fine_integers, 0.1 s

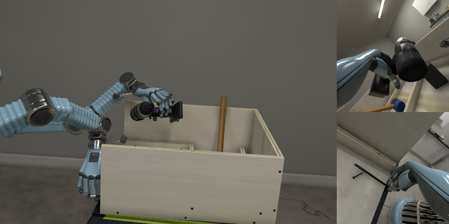R 581 34 30, 11 23 -97, -7 -97 -24, 0, tips 16 76 127, 25 90 128, 7 92 128, -11 91 123, -28 93 107. L 767 291 261, 40 -31 -86, -53 69 -49, 50, tips 16 -49 128, 24 -111 128, 7 -119 128, -11 -125 123, -27 -120 107. Camera 844 -1380 766, -2 96 -28, 100 4 6
58148,3377,2989,-28941,1143,-1466,0,1589,7647,12707,2522,9037,12771,737,9227,12839,-1123,9056,12256,-2801,9289,10659,76713,29119,26124,-9391,26270,-6379,5010,1596,-4878,12830,2407,-11132,12807,682,-11944,12834,-1109,-12490,12341,-2710,-11993,10694

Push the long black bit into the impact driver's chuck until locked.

58063,3348,3004,-28930,1217,-1384,0,1699,8274,12515,2416,8616,12598,661,8765,12622,-1124,9047,12261,-2780,9344,10650,76562,29117,26471,-9443,26321,-6426,3544,1481,-6072,12798,2357,-10595,12624,657,-10920,12358,-1087,-12073,12348,-2571,-11659,10792
